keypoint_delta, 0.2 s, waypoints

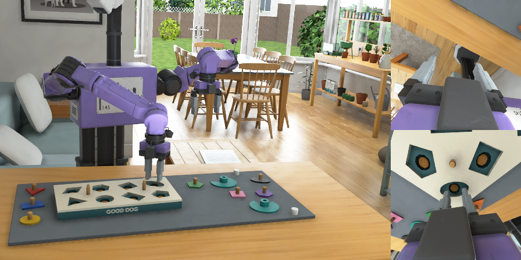R -111 587 1531, 0 100 0, -96 0 30, 30. L 62 430 1877, 0 100 0, -88 0 -48, 94. Base. Camera 658, 1 26 96, 100 -5 0

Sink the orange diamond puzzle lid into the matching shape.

R491492531502500505500500496 L500500501500500499500500499 B500500500
